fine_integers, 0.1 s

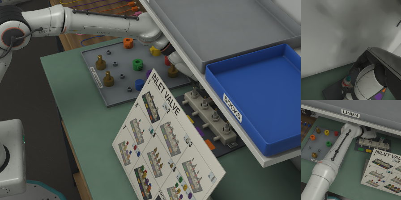R 836 24 83, 30 7 -95, 72 -67 18, 28, tips 21 32 177, 21 101 178, 9 62 100, -14 58 91, -31 56 82. Base. Camera 407 -1131 1130, 14 72 -68, 98 -22 -3
83609,2423,8302,27802,12471,4806,2776,2111,3246,17650,2104,10118,17776,885,6187,10015,-1419,5775,9132,-3060,5618,8229,0,0,0

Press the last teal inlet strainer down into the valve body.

83028,2901,7909,27260,12279,4011,2770,2117,3260,17652,2078,10075,17738,891,6191,10297,-1420,5725,9341,-2993,5628,8365,-9,23,0
